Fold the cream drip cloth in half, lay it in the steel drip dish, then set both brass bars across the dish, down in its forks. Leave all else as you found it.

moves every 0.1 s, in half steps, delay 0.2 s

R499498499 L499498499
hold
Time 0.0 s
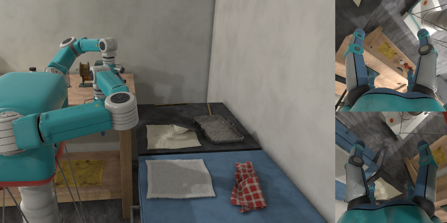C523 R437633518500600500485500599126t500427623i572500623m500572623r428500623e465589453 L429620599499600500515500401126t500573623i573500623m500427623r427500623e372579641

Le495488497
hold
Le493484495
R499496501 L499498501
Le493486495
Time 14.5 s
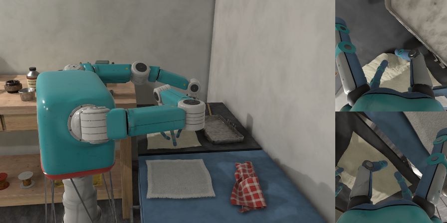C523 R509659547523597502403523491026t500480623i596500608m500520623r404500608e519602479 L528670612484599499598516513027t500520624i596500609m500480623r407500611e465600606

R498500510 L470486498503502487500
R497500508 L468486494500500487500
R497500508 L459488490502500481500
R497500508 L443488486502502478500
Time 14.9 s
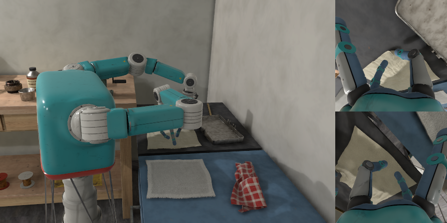C523 R509660551523597502403523491026t500480623i596500608m500520623r404500608e518602482 L524666613492600500599508512026t500519623i596500609m500480623r407500611e458588619

R498500510 L433488483503504476500e434432552
R498502510 L431490479502504474500
R498502510 L434492480501502475500
R497500508 L447494485501502479500
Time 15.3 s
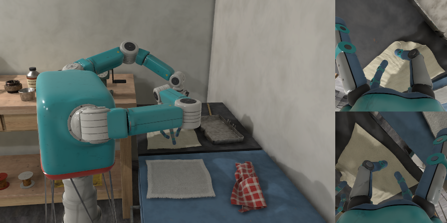C523 R509661553523597502403523491026t500480623i596500608m500520623r404500608e517603483 L512664611510599502599490511026t500519623i596500609m500480623r407500611e444574630

R498498505 L463494490501502488500
R498498501 L483496493500502496500
L494498497
L497498499500500500500
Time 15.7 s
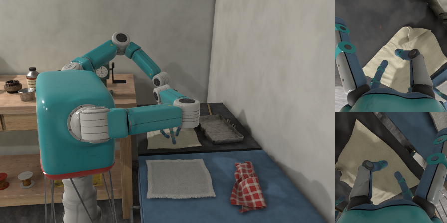C523 R508661554523597502403523491026t500480623i596500608m500520623r404500608e517603485 L503663608522597502597478509026t500519623i596500609m500480623r407500611e437569634

hold
hold
L507500496499498507500
L517502494498498514500
L526506489499498523500
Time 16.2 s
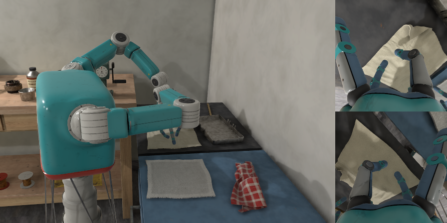C523 R508661554523597502403523491026t500480623i596500608m500520623r404500608e517603485 L503663608522598502597478509026t500519623i596500609m500480623r407500611e438570633

L531510486497498529500
L536512483496498531500
L537512485496498531500
L536516486497498529500
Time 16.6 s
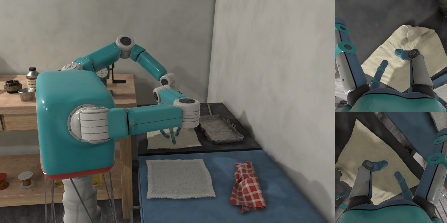C523 R508661554523597502403523491026t500480623i596500608m500520623r404500608e517603485 L508665606507600501599493511026t500519623i596500609m500480623r407500611e445575629

L533522490498496522500
L529526494499498512500
L521524501
L510514502500500500500
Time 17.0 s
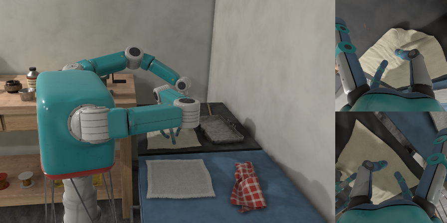C523 R508661554523597502403523491026t500480623i596500608m500520623r404500608e517603485 L516670603485599498598515513026t500519623i596500609m500480623r407500611e459589616

hold
L500496500
hold
L500498500
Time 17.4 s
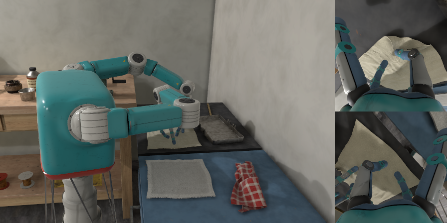C523 R508661554523597502403523491026t500480623i596500608m500520623r404500608e517603485 L518673603484599498598516513026t500519623i596500609m500480623r407500611e460591615

L500506500
L500512500
L504510507
L512502514501500497500
L519498524502500495500t500501500
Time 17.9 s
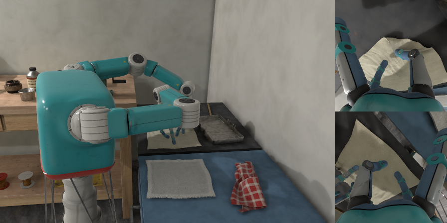C523 R508661554523597502403523491026t500480623i596500608m500520623r404500608e517603485 L519674603484599498598516513026t500519623i596500609m500480623r407500611e461593614

L526498529501500493500t500502500
L528500533501500493500
L528500533501500493500
L525498530501500493500t500502501
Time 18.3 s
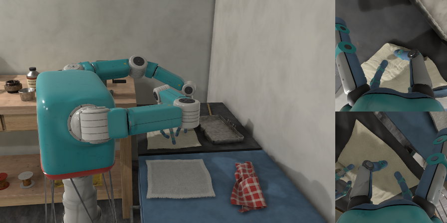C523 R508661554523597502403523491026t500480623i596500608m500520623r404500608e517603485 L524675609488599498598512513025t500519623i596500609m500480623r407500611e462597612

L521496523502500495500
L512480514t500503501
L502462504501500497500
L485458497501500493500t500501500
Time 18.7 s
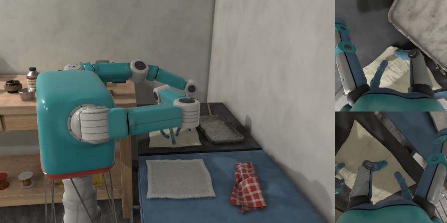C523 R508661554523597502403523491026t500480623i596500608m500520623r404500608e517603485 L529675615492600499599508513026t500519623i596500609m500480623r407500611e464601609

L466466491501500488500t500499500
L453474488502502486500
L442482483502502483500e446428557
L434488480503502480500e443430550
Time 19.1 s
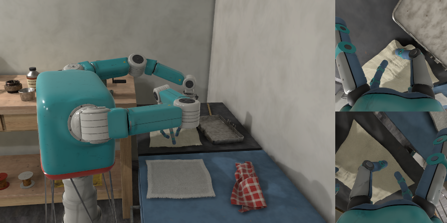C523 R508661554523597502403523491026t500480623i596500608m500520623r404500608e517603485 L526668614497600500599503513027t500521623i596500609m500480623r407500611e459591617

L428490479504502478500e441434542
L427490477501504477500e443442534
L435492479501504479500e452456525
L451492485502502486500
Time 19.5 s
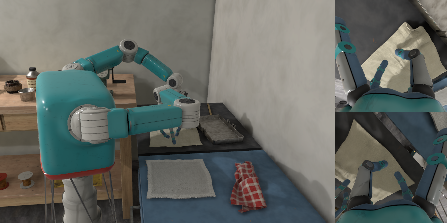C523 R508661554523597502403523491026t500480623i596500608m500520623r404500608e517603485 L511665610514599503598486511026t500520623i596500609m500480623r407500611e444573630

L473496491
L489498497499500498500
L497498499
hold
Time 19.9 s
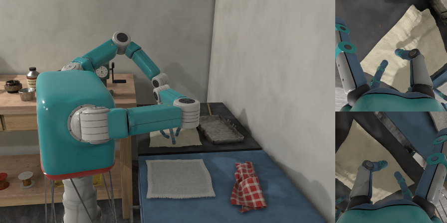C523 R508661554523597502403523491026t500480623i596500608m500520623r404500608e517603485 L503664608523597503597477510026t500520623i596500609m500480623r407500611e439569632

hold
R501506506500502500500 L501504506501502502500
R505520518 L504514516501504502500
R507536521501502502500 L506526520
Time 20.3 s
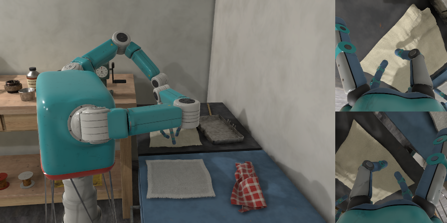C523 R508661555523597502403523491026t500480623i596500608m500520623r404500608e517603485 L503665608523597502597477510026t500520623i596500609m500480623r407500611e439569632

R506544520501502502500 L504536516500502500500
R504542512500502500500 L503536510500502500500
R498532505 L500530504
R497518499 L498520501
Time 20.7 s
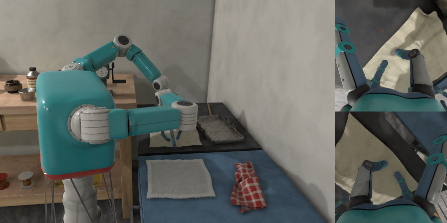C523 R510670559522598502403522492026t500480623i596500608m500520623r404500608e514609489 L504671611522598502597478508026t500520623i596500609m500480623r407500611e441574633

R499506498
R499500498
hold
hold
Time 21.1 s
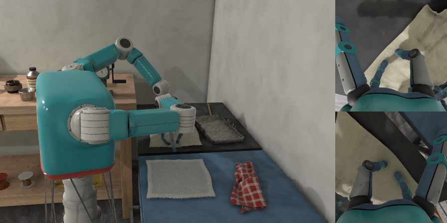C523 R510673559522598502403522493025t500480623i596500608m500519623r404500608e514610489 L504675612522598502597478507026t500520623i596500609m500481623r407500611e441576633

R500502500 L499500498m500499501
R502504499m500502501 L501502497
L502504499m500498501
R502504499
R509506500m500503502 L506504499
R516504501 L513504500
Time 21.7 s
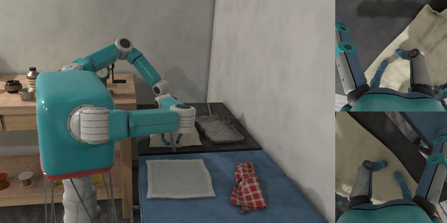C523 R510674559522598502403522493025t500480623i596500608m500518622r404500608e514611489 L504675612522598502597478507025t500520623i596500609m500481622r407500611e441576633

R522504500 L521504501m500498502
R525506501m500502502 L523504501
R528506501m500499502 L523502501
R530506500m500497501 L523504501m500502501
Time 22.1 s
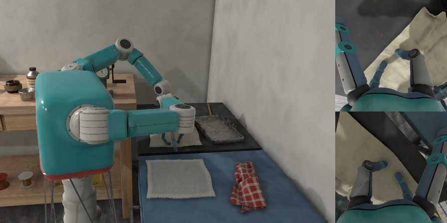C523 R512673559521598502403521492030t500480623i596500608m500524623r404500608e514610488 L507675612522598502597478507030t500520623i596500609m500477624r407500611e443577632

R531506500m500494500 L526504502m500504500
R531506500m500492499 L524504503m500505500
R524506499m500491499 L517504502m500506499
Rm500491498
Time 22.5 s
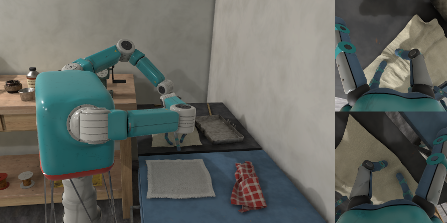C523 R516673560521598502402521492032t500480623i596500608m500525625r404500608e514610488 L511674612521598502597478507030t500520623i596500609m500477624r407500611e445579631

Rm500492498 L504502500m500505499
Lm500504499
hold
hold
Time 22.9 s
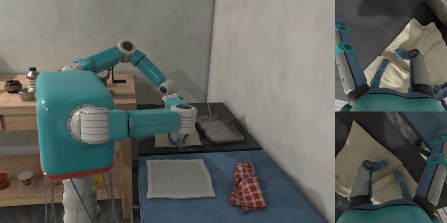C523 R517673560521598502403521493024t500480623i596500608m500518623r404500608e514610488 L512675612522598502597478507026t500520623i596500609m500481623r407500611e445579631

Rm500499500
Rm500501500
Lm500499500
R500500500500500509500m500502500 L502502499500500509500
R503506501499500523500m500502501 L504504500499500523500
R504510500498500530500m500503501 L504506500498500530500
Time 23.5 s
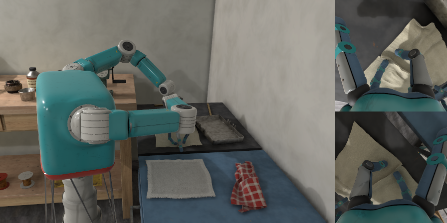C523 R518674560520598502402520493023t500480623i596500608m500516622r404500608e514611488 L512675612520598502598480507024t500520623i596500609m500482623r407500611e446580631

R504512500497500533500 L504508500497500533500m500499501
R504510500499500523500m500505502 L502508499497500524500m500498501
R500508500499500512500t500500501m500502502 Lt500498500m500499501r497500497
Rt500502501m500497501 L497506499500500504500t500496500m500504500
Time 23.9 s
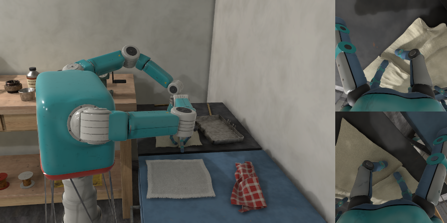C523 R519674560499600500400499493022t500482622i596500608m500518622r404500608e514613488 L513676612499600500600501507024t500519623i596500609m500482623r407500611e452586626

Rt500502501
Rt500498501m500495500 L495508498t500501500m500505500
R496508500m500494500 Lm500505500
Rt500504499m500493497 Lm500505500
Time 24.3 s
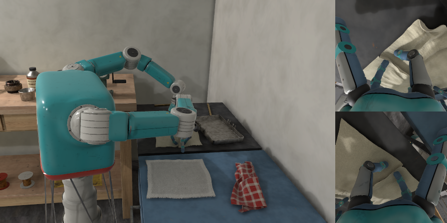C523 R519674560498600500400498493021t500483623i596500608m500517624r404500608e514613488 L513676612498600501600502508020t500518623i596500609m500485623r407500612e452587625

R497506499t500511496i496500504m500485492r504500504 Lm500505500
Rt500517492i495500504m500478486r505500504 L497510499m500505500
R496506500t500515492i495500504r505500504 Lt500496499m500507497r497500497
R498502501t500509495i495500504m500489493r505500504 L497508499t500489495i496500504m500516491r499500499
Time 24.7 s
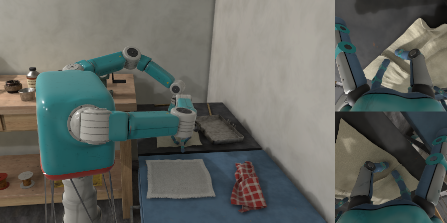C523 R518675559498600500400498493001t500490620i594500611m500504618r406500611e514614488 L513676612497600500600503508019t500520623i596500609m500487624r407500612e452587626

R498504501i495500504r505500504 Lt500483492i495500504m500523485r502500502
R498504501i494500504r505500504 Li495500504r504500503
R498506501i494500504r506500504 Li495500504m500511492r504500503
Ri494500504r505500503 L498504501i495500504r504500503
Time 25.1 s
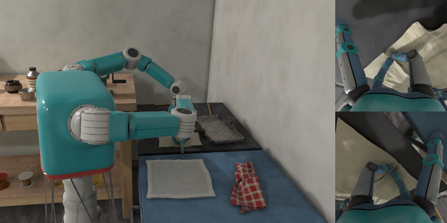C523 R518675559498600500400498493000t500491620i588500615m500504618r412500615e514614488 L513677612497600500600503507000t500512620i591500612m500499618r410500614e452587625

Ri494500503 L498506501i494500504r504500503
Ri495500503r504500502 Li494500504m500512492
Rr504500502 L496508500i495500503
Ri496500502r505500502 Li494500503
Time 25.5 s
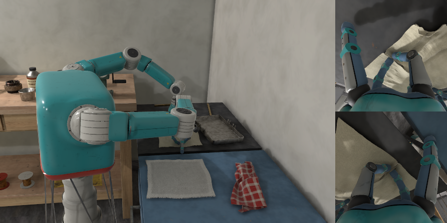C523 R518675559498600500400498493000t500491620i581500619m500504617r417500618e513614488 L513677612498600500600502507000t500512620i586500616m500498618r414500617e453587625

Ri498500501r505500502
Rr505500502 Li495500502
Ri499500500 Li495500502
hold
Ri498500500
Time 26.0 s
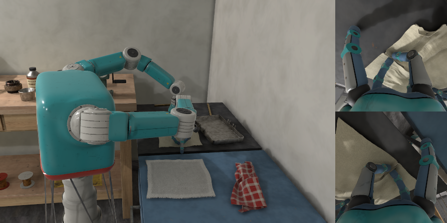C523 R518675559498600500400498493000t500491620i578500621m500504617r422500620e513614488 L513677612498600500600502507000t500512620i578500620m500498618r415500618e452587625

Ri498500501
R503492501 L503494501
R510472502 L510474502
R522446502t500509495m500489493 L520446503499500498500
R526428502t500510495 L523426501
R529418503499498498500m500488493 L529418503t500490495
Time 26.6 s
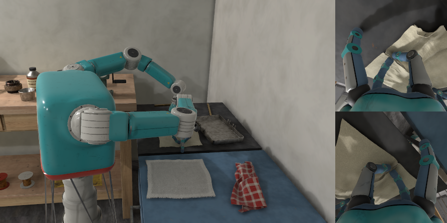C523 R520673560497600500400497493000t500490620i575500622m500504618r424500621e514613488 L514675613497600500600503507000t500512620i576500621m500499618r415500618e453587625

R533418503 L532420501
R532420501499500498500t500510494m500487492 L532422501499500498500
R528426501501500497500 L528426501m500513491
R522440502t500511494 L521440501
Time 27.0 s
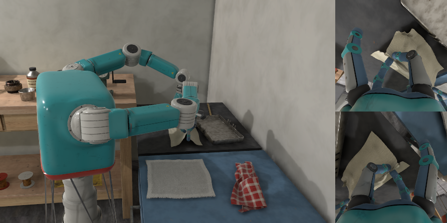C523 R527655560498600500400498492000t500491621i575500622m500504618r424500621e514602490 L522657613498600500600502508000t500512620i576500621m500498618r415500618e454580621

R516456501499500498500 L516456501
R509474500 L510474502
Rm500486491
hold
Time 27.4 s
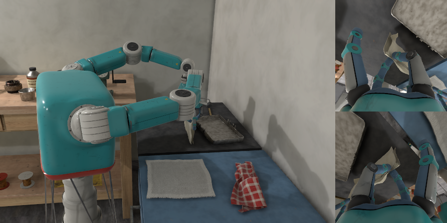C523 R531644561499600500400499492000t500491621i575500622m500504619r424500621e513597492 L526646614499600500600501508000t500512620i576500621m500498618r415500618e455578619

L497498499
Rt500511493
hold
hold
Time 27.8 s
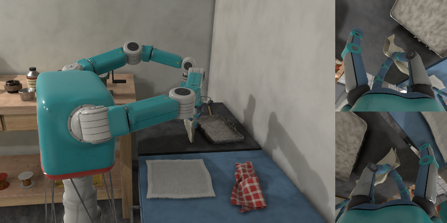C523 R532643561499600499400499492000t500491621i575500622m500504619r424500621e513596492 L527645614499600500600501507000t500512620i576500621m500498619r415500618e456578618

hold
hold
hold
hold
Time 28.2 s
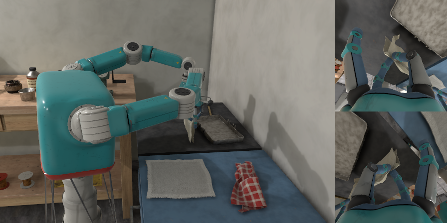C523 R532643561499600499400499492000t500491621i575500622m500504619r424500621e513596492 L526645614499600500600501508000t500512620i576500621m500498619r415500618e456578618

hold
hold
hold
hold
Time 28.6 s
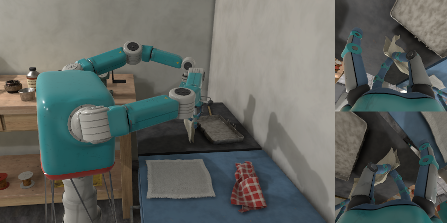C523 R532643561499600499400499492000t500491621i575500622m500504619r424500621e513596492 L526645614499600500600501508000t500512620i576500621m500498619r415500618e456578618

R486510498502500499500 L486510498501500497500
R469524496e511510486 L469522496
R448532495 L450528494
R434530494 L434530494
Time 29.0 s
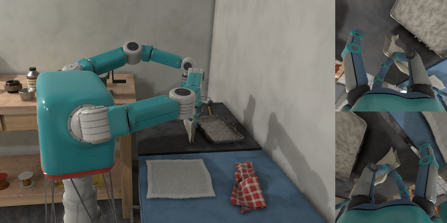C523 R531644561500600500400500492000t500491621i575500622m500504619r424500621e513597491 L526646614499600500600501508000t500512620i576500621m500498619r415500618e455578619

R424534492 L425534494e455478539
R424534492 L425534494
R428538492 L429538494
R432542495 L432542495
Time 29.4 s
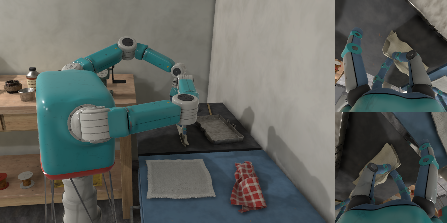C523 R516653560500600500400500492000t500491621i575500622m500504619r424500621e515603487 L511655612500600500600500508000t500512620i576500621m500498619r415500618e444573629

R436546495 L436546495500500500500
R441546495 L442548496
R444548495e492524506 L446548496
R451546496 L451546496
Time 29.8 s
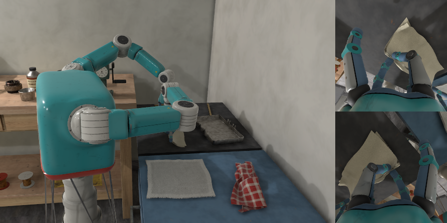C523 R502663558500600500400500492000t500491621i575500622m500504619r424500621e515609488 L497665611500600500600500508000t500512620i576500621m500498619r415500618e438573635

R460536496 L460536496
R471524497 L471526497
R486512498 L486512498
hold
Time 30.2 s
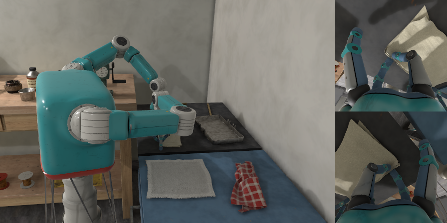C523 R493672558500600500400500492000t500491621i575500622m500504619r424500621e513613489 L487674610500600500600500507000t500512620i576500621m500498619r415500618e436575637

hold
hold
R507478501 L507478501502500499500
R518456504 L515456503
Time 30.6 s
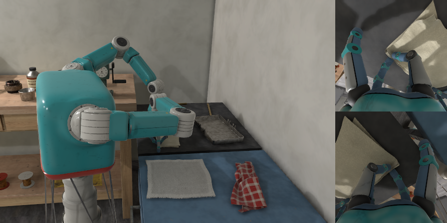C523 R492673558500600500400500492000t500491621i575500622m500504619r424500621e513614489 L486675610500600500600500508000t500512620i576500621m500498619r415500618e436575637

R530436505 L524436503
R539426505501500497500 L529426503
R548422507502500495500 L539422505500498496500
R556424507503498492500 L546424506500496491500e498472488
